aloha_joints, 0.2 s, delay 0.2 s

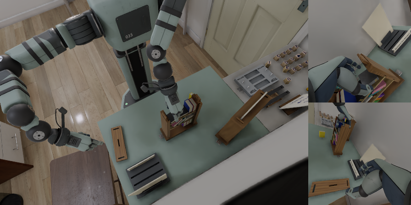R joints 116 82 64 97 57 -29 -96, 441 -362 220, -18 25 -95, 81 58 0, 38, tips 13 5 105, 13 74 105, 5 37 62, -8 34 56. L joints 135 -13 43 104 40 3 22, 495 -31 215, -1 0 -100, -100 2 1, 37, tips 13 -5 104, 13 -74 105, 5 -36 62, -8 -34 55. Torso joints 775. Base. Camera 748 -182 891, -44 14 -89, 46 88 -9
[2.349, -0.231, 0.746, 1.815, 0.693, 0.049, 0.376, 0.46, 0.013, -0.005, 0.104, 0.013, -0.074, 0.105, 0.005, -0.036, 0.062, -0.008, -0.034, 0.055, 2.024, 1.428, 1.120, 1.687, 0.987, -0.515, -1.670, 0.47, 0.013, 0.005, 0.105, 0.013, 0.074, 0.105, 0.005, 0.037, 0.062, -0.008, 0.034, 0.056, 0.775, 0.000, 0.000, 0.000]

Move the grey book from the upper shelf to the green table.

[2.264, -0.222, 0.764, 1.794, 0.750, 0.104, 0.361, 0.47, 0.013, -0.005, 0.104, 0.013, -0.074, 0.105, 0.005, -0.036, 0.062, -0.008, -0.034, 0.055, 2.023, 1.429, 1.120, 1.689, 0.984, -0.513, -1.670, 0.47, 0.013, 0.005, 0.105, 0.012, 0.074, 0.105, 0.005, 0.037, 0.062, -0.008, 0.034, 0.056, 0.776, 0.000, 0.000, 0.000]
